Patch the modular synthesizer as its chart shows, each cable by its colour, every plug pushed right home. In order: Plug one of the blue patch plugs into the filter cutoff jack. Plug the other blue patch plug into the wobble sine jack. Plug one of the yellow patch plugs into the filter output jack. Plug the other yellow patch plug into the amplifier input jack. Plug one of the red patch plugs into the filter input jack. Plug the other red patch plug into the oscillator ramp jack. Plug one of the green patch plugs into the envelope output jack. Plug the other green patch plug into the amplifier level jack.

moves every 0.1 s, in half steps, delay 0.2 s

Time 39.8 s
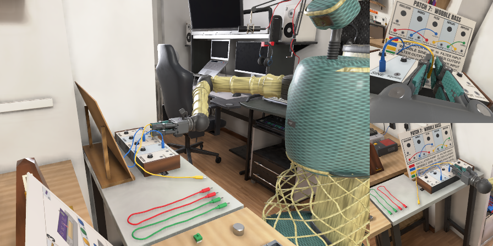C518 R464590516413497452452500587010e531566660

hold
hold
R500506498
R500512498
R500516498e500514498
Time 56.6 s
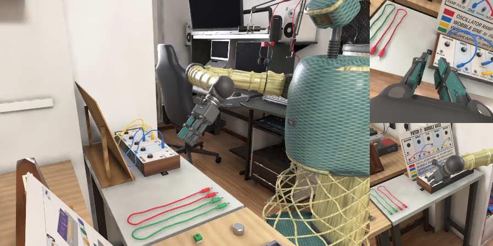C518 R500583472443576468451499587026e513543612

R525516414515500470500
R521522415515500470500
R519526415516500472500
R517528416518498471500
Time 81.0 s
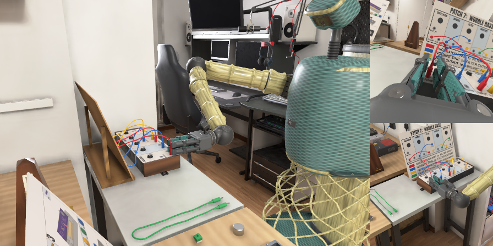C518 R486593477412500452452500588019e514535608

R556472478510500483500
R553468456513500476500
R537470442516500472500
R524474437517500469500
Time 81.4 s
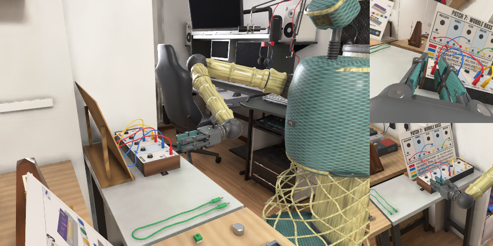C518 R496589476413508452451499587026e514531607

R513478435517500469500e512446448
R512488438517500469500
R512498439517500467500
R515508443517500467500
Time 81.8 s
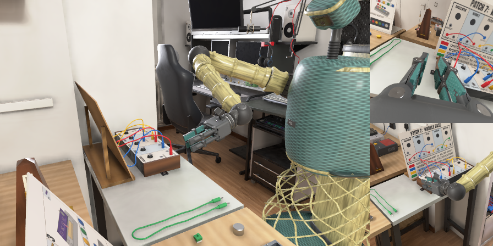C518 R502584463417533454452499587026e516520596

R516512445517498469500
R518514444517498469500
R518516444517500467500
R519516444517500467500
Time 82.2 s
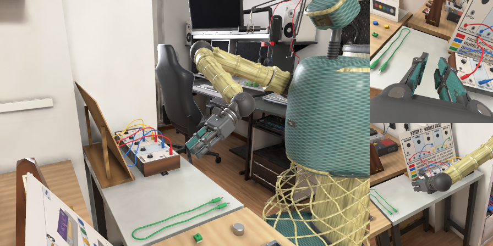C518 R506585450428557460451499587026e518514584

R518516446517498469500
R518514446515498470500
R518514444515500470500
R518514444517500469500
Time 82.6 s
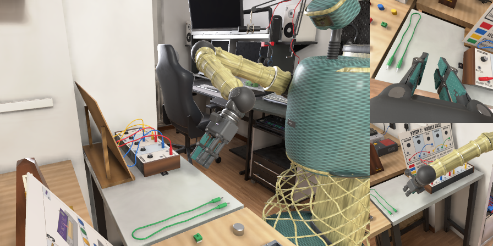C518 R510588438444577469451499587026e519515570

R518516444517500469500
R518516444517500469500
R518514446515500470500
R518514446515500470500
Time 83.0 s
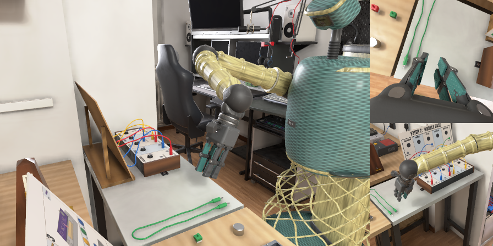C518 R514592426464591480451499587026e520520555

R518514446515500470500
R516518447516500472500
R513524458513500478500
R510528471508500484500
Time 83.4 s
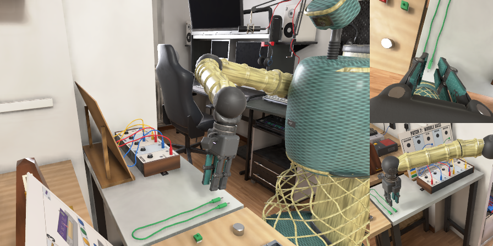C518 R517594416484598491450500587026e524529538

R505524486
R503520495
R500510500500500500500
hold
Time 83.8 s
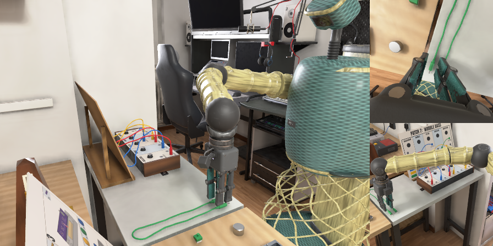C518 R520600407500600500450500587026e527536527

hold
hold
hold
hold
R499510506500500500494
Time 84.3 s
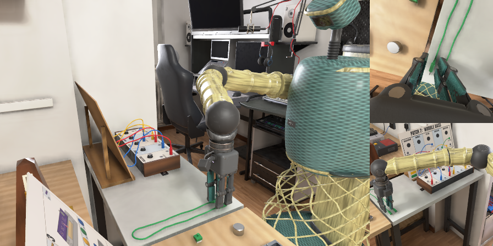C518 R520602407500600500450500587026e527537527

R498522509
R496530509
R498530507
R499524504
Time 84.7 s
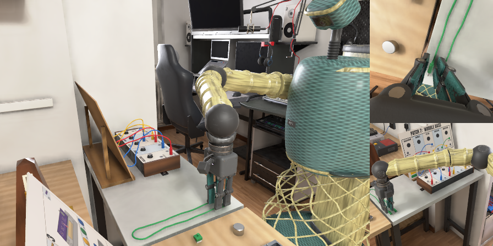C518 R519605408501600500450500587020e526538528

R500516502
hold
hold
R502504500500502500490
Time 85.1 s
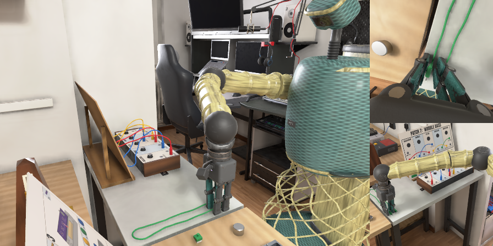C518 R519609409500600500450500587020e526540529

R502504500500502500490
R502504500500500500490
R500504500500500500494
R500504500500500500494
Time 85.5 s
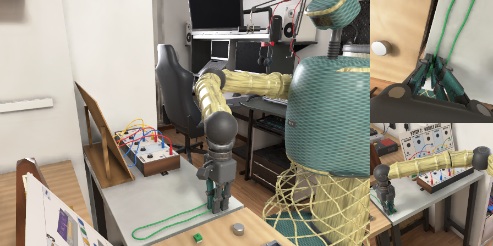C518 R519609409500600500451500587011e525540529

R500504500500500500495
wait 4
R500492500
R499478502
R496458517497500505500e492478525
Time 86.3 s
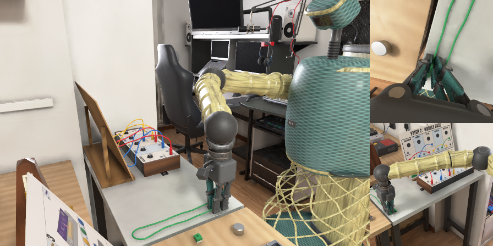C518 R519609409500600500451500587010e525540529

R490446537495500512500
R484448561492500516500
R479456577488500519500
R477460586487500522500
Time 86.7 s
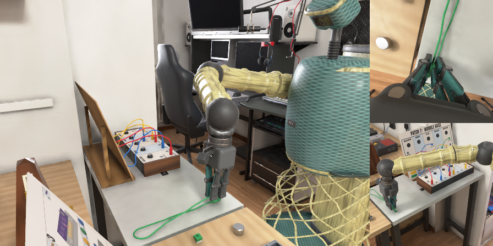C518 R517600415494600497451500587010e524535535

R476460588489500523500
R476462588489500523500
R476468588487500524500e491466609
R475476592487500524500e494474611
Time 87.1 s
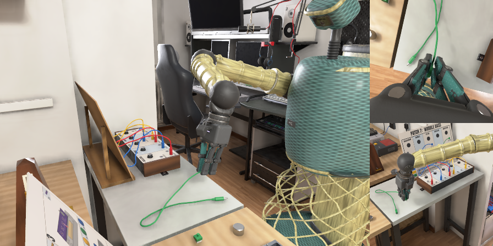C518 R512591433477596487451500587010e519524558

R473484595487500524500e497480610
R473490593487500524500e502484611
R473496595487500524500e506492610
R474498597487500524500e509498607
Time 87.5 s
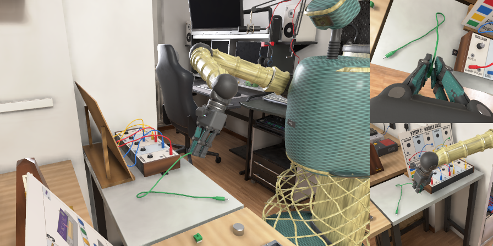C518 R506586454459588477451500587010e517517582

R471496595490500525500e510506611
R469496592488500526500e513512608
R464498591487502524500e517518607
R457498588487502524500
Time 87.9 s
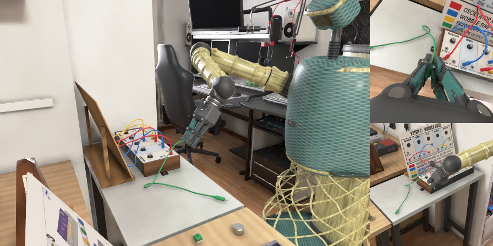C518 R500585475444576468450500587010e519517607

R455496585488500526500
R453496585488500526500
R450496584486500526500
R448498584486500526500
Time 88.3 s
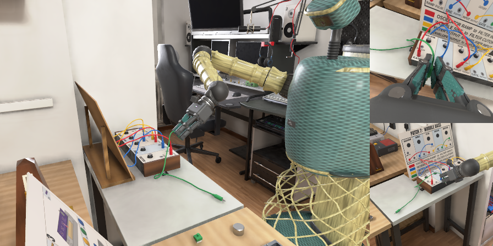C518 R490585494431561461451499587010e523522631

R450496582486500526500
R450496582485500524500
R448498582487500524500
R448496582488500526500
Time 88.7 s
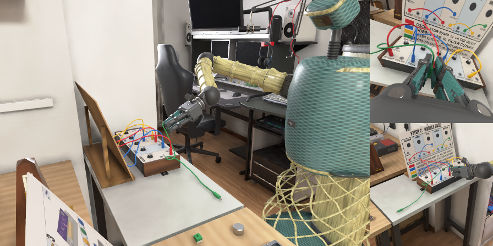C518 R480584510422545456451500587010e530532653

R447496579486502526500
R445500561484500528500
R443504536484500528500
R447514509486500526500
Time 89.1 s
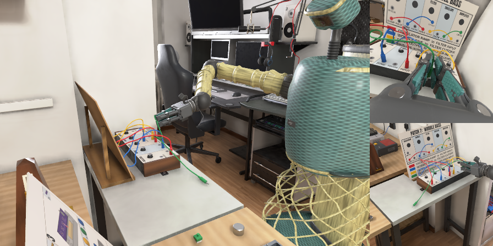C518 R467583530415522453451500587010e540544671

R454520488487500524500
R470520485491500514500
R485516489
R497508495499500502500
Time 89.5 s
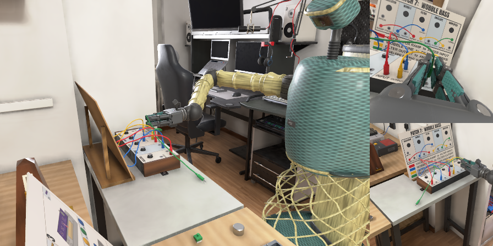C518 R457585532413504451451499587010e541558673

hold
hold
hold
hold
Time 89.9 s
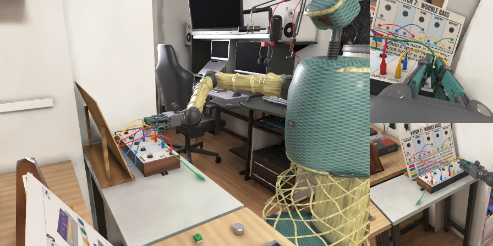C518 R455588531413500451451500587010e540562672

hold
hold
hold
R500502500
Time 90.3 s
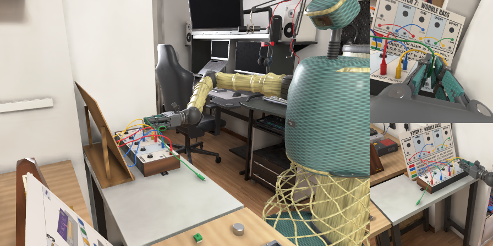C518 R455588531413500451451500587010e540562671

R499504502
R499506502
R500508500
R500510500
